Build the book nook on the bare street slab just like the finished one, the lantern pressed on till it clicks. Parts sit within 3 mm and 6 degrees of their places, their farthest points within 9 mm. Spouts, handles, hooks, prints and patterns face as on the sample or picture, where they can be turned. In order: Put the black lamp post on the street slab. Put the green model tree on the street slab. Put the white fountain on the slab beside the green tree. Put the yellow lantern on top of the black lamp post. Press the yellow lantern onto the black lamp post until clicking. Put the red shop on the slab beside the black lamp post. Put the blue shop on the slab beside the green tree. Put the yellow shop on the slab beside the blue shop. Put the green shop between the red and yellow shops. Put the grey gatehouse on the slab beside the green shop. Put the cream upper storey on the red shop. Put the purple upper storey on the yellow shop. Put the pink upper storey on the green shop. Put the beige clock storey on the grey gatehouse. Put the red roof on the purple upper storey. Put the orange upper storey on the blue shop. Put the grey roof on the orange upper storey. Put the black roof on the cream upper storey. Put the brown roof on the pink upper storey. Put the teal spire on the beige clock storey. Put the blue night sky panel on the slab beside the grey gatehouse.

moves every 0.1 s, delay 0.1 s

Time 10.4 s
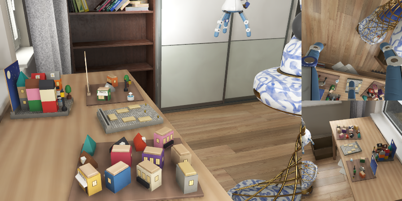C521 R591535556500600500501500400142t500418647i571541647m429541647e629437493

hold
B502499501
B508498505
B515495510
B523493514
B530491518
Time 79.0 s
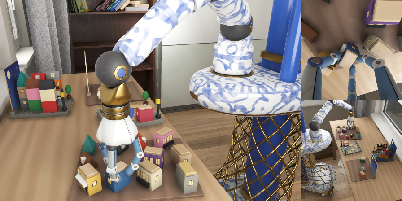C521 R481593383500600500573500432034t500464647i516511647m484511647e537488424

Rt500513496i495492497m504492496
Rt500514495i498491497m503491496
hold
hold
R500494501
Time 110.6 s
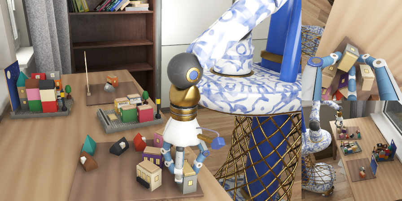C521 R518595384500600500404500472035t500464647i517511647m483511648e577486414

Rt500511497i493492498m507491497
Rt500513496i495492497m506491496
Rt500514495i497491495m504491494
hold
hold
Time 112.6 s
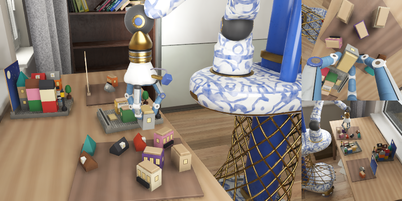C521 R493573423500600500405500469031t500465647i515510646m485510645e562466428

R469499550
R469500550
R468500550501499501500
R468500549501498501500e466506514
R469500548e466508515
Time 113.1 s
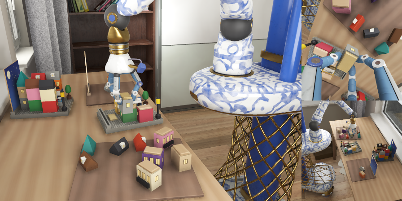C521 R476573450500600500406500466031t500465647i515510646m485510645e543466436

R471501546500499500500e467508518
R473503544500499500500e468510518
R479511533
R487520520
R494527510
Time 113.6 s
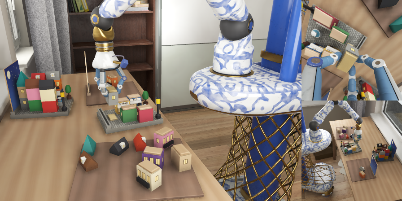C521 R462575474501600500407501464031t500465647i515510646m485510645e526471445

R498529504
R500521500
R500511499
hold
hold
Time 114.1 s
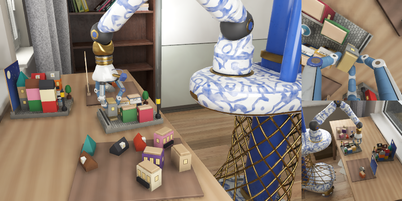C521 R460588477500600500407500464031t500465647i515510646m485510645e519477446

hold
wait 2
R501502500500500498500
R501505500500500497500
R500506500500500497500
R501505500
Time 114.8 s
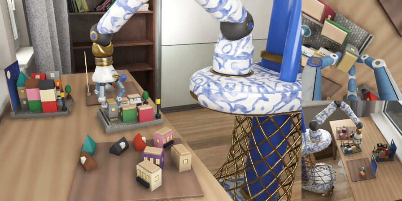C521 R460588477502600500407502464031t500465647i515510646m485510645e518479446

R501505500e498506497
R500505500
R500505500
R500505500
R500505500
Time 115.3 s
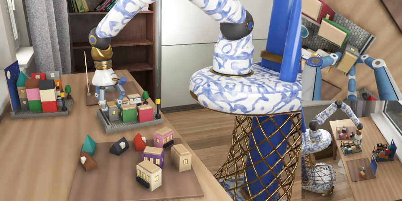C521 R461591477504600500407504464031t500465646i515510646m485510645e517481446

R500506500
hold
hold
Rt500490500i510505500m490505500
Rt500482499i508505498m492505498
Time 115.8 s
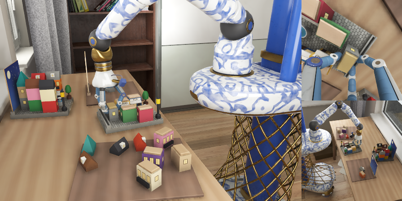C521 R460593477504600500407504464031t500464646i515510646m485510645e516482446

Rt500476499i509505498m492505498
R500500500t500491500i511506499m489506499
Rt500505501i507503502m493503502
Rt500510501i504501503m496501503
Rt500507500i500499502m500499503
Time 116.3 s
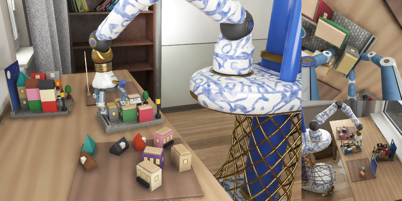C521 R461593477504600500407504464062t500450646i529517645m471517644e516482446

hold
Rt500502500
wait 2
R500494500
R500487500
R502479497500499500500
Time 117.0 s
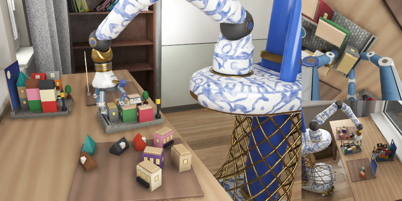C521 R460593477504600500407504464057t500455646i528516646m472516646e517482446

R503476492
R508483481500498500500
R513493469500496500500e520494484
R517498456500495500500e525497478
R520499448500494500500e528496478
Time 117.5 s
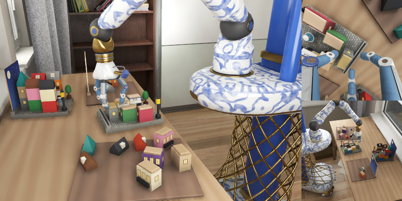C521 R464584468503600500408503461057t500455646i528516646m472516646e524475442

R522500447500493500500e529496479
R522500446500493501500e529498480
R522500445500494501500e528499482
R522500445500494500500e526501484
R522500446499493500500e525503485
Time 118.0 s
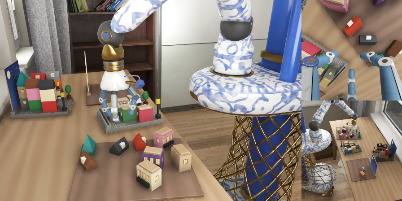C521 R475583439502600501413502450057t500455646i528516646m472516646e540474431

R521500446499493501500e525505485
R521500446499494501500e523506486
R521500446499494500500e521508487
R522500446499493500500
R522500447499493501500
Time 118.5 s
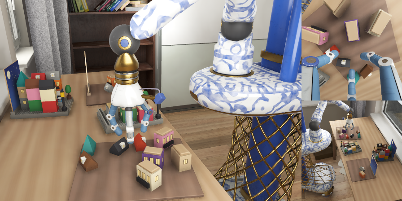C521 R486583409501600501420501440057t500455646i528516646m472516646e553477423

R519503453499494501500
R515507462499495500500
R510509475e505513492
R505509487499499500500
R502505496
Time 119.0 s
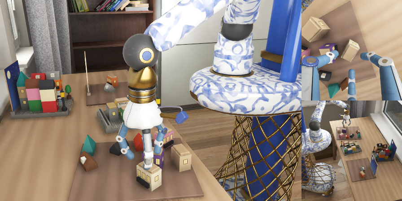C521 R495586386500600500426500432057t500455646i528516646m472516646e560484417

hold
hold
R499500500
R499501500
R499504500
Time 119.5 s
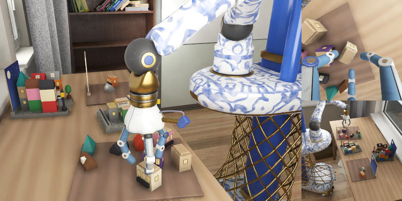C521 R496588385500600500427500432057t500455646i528516646m472516646e560485417

R500508500
R500512500
R500514501
R499512501
R499507500
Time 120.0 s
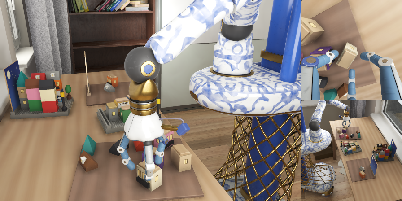C521 R496593385500600500427500432057t500455646i528516646m472516646e558488416

R500503500
hold
hold
Rt500510500i492495500m508495500
Rt500511500i490494500m511494500
Ri490494500m510494500
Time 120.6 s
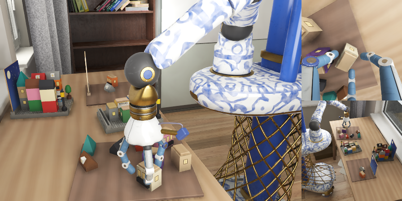C521 R495595385500600500427500432053t500458647i526515646m473515647e558489415

Rt500504500
Rt500505500i494496500m506496499
Rt500508499i493495499m507494498
Rt500510499i492494499m508493498
Rt500511497i493493497m507492497
